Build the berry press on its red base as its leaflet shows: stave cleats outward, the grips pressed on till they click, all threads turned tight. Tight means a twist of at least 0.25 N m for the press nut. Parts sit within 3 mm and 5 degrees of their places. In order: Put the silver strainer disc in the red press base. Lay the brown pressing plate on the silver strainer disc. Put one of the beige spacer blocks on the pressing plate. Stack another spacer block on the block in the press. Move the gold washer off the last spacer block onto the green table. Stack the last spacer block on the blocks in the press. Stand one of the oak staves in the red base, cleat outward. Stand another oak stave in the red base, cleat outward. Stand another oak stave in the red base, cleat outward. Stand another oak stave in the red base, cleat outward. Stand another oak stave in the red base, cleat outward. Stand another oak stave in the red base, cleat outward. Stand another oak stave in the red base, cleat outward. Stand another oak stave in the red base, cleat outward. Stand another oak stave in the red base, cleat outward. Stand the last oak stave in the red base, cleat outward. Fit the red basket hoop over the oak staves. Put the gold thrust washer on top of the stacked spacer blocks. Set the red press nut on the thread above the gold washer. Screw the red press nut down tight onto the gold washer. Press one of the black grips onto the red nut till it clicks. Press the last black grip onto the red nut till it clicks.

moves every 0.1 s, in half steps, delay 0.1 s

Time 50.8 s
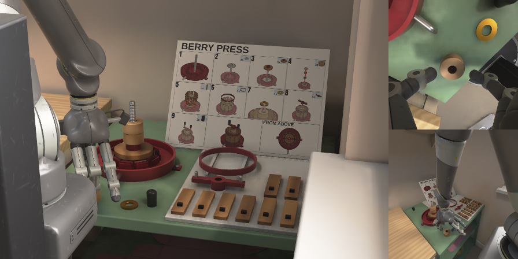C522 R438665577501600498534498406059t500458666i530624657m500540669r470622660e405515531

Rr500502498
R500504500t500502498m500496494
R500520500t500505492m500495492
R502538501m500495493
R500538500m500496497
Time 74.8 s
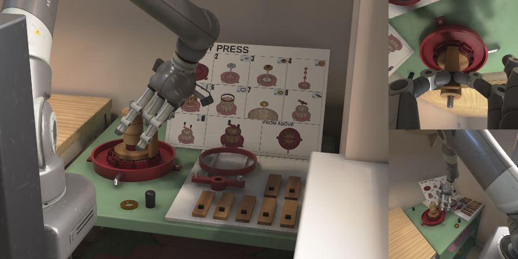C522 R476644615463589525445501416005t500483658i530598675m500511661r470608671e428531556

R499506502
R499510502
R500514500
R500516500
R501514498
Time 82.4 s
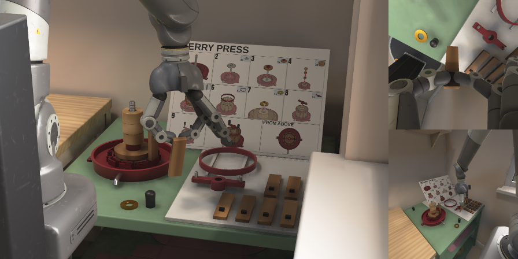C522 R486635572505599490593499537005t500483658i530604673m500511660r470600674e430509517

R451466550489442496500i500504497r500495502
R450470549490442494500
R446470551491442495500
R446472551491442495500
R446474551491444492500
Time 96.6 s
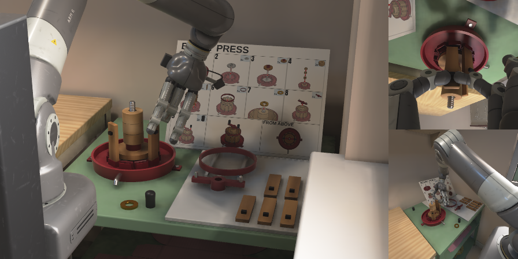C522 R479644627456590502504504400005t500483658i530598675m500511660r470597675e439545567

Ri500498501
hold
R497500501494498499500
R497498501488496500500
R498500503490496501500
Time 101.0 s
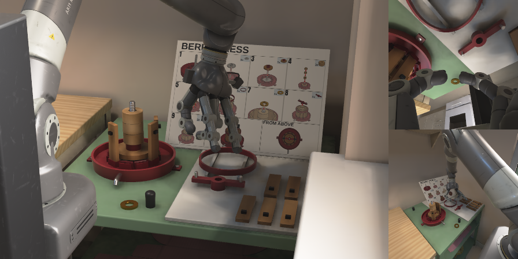C522 R501646592480597485558499419020t500478658i530624657m500520660r470624658e441532556

R544530415510460487500
R545532413510460487500
R547532414511460490500
R546534416511460490500
R546536416512460491500
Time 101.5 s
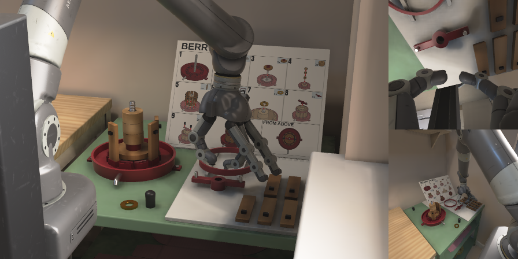C522 R515655569495599490585499447020t500478658i530624657m500520660r470624657e447525545

R544538419513460494500
R537546431510468495500
R527548451508478495500
R513530475505488496500
hold
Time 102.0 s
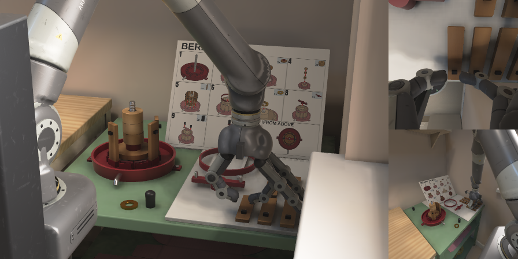C522 R525667551501600499597499475020t500478658i530624657m500520660r470624657e459525537

R498500499
R500500500
Rt500504500m500495500
R498506499t500505500
R497512498500502500500m500494500
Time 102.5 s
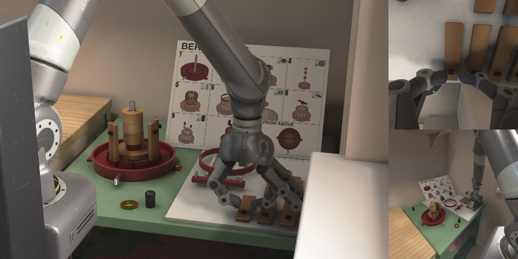C522 R525667551502600500597498475016t500479658i530624657m500518661r470624657e459525537

R497514498t500504500m500494500
R498510499t500503500m500494500
R500506500t500504500m500494500
Rt500499499m500499499
R500504500t500501499i500497503m500497498r500497503
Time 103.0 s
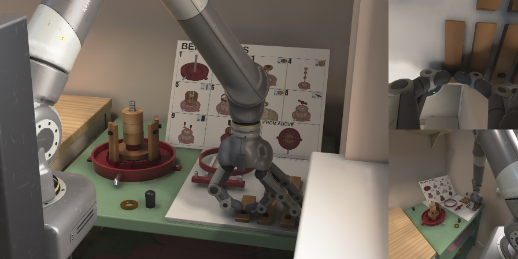C522 R524670551502600500597498475005t500483658i530624657m500512661r470624657e460525538

Ri500495504r500494505
Ri500493506r500494505
Ri500493506r500496504
Ri500494505r500495504
Ri500494504r500497502
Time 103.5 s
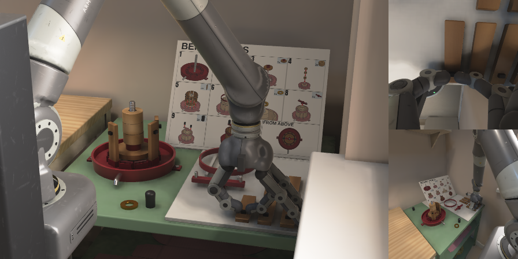C522 R524670551502600500597498475006t500483658i530617664m500511660r470619662e460526538

hold
Ri500497502r500503497
R500498500
R500494500
R500484500
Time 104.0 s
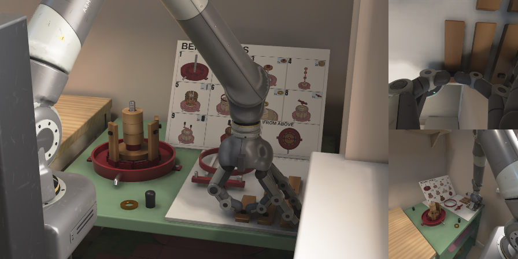C522 R524670551502600500597498475005t500483658i530611667m500511660r470611668e460525538

R500472500t500502499m500497499
R500462500
R499456502
R500452500
R500452500
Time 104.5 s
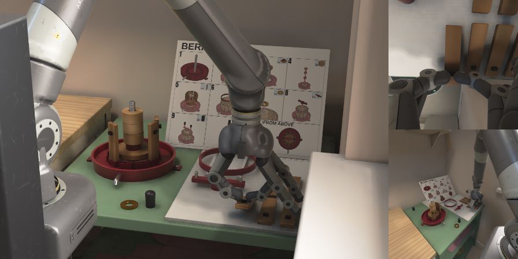C522 R524660551502600500597498475005t500483658i530611668m500511660r470611668e454520534

R500458500
R500464500
R500470500
R500474500
R500478500
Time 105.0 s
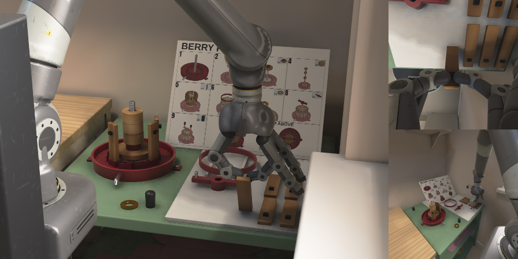C522 R524650551502600500597498475005t500483658i530611668m500511660r470611668e450517529

R500482500
R500490500
hold
hold
R460486501496482502500t500503499m500496498
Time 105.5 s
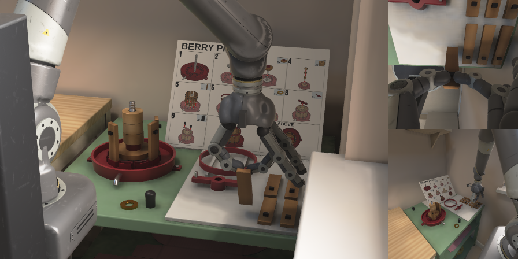C522 R524647551502600500597498475005t500483658i530611668m500511660r470611668e449516528

R418470504491464504500t500505497i500496502m500493496r500504497
R400460515489458503500i500493504m500492496r500501499
R405462527489458503500t500506497i500492505r500499500
R410464537489458503500i500492505r500499500
R410464544490458501500i500492504r500501499
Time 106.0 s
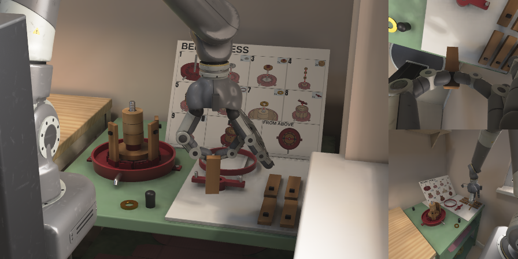C522 R503638554502600493600499507005t500483658i530604672m500511661r470606671e435508515

R413464548488458500500
R414466551488458500500
R415468556488458500500t500505497i500497501r500505497
R417468557489458498500
R419470561490460497500
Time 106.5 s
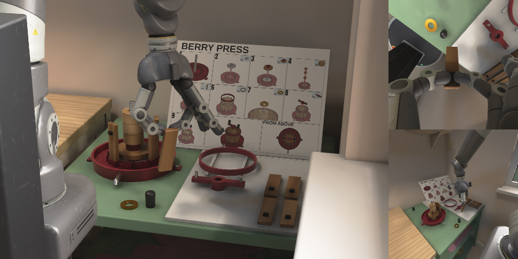C522 R479629568508598485589500546005t500483658i530595676m500511661r470605672e428506509

R421474562490460497500
R423478566490458497500
R424480569491458495500
R425482571492460493500
R426486572492460493500
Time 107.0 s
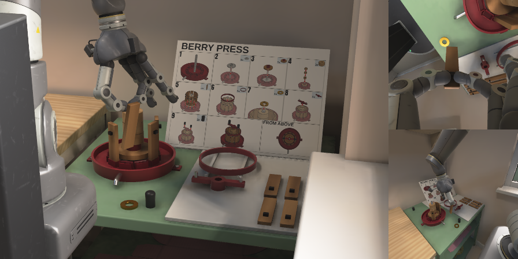C522 R458622586520596482564501577005t500483658i530595676m500511661r470608670e422508516

R429492576492458493500
R434498579495458492500
R440510581495460492500
R446520582496460491500
R462536580498460492500e466532557
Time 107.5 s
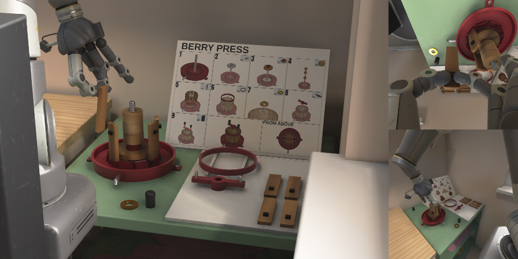C522 R440622608534593486530503595005t500483658i530595676m500511661r470608670e415514531

R476546572500462493500
R490552559501466491500
R504554544501470494500
R520550526502480497500
R533546511
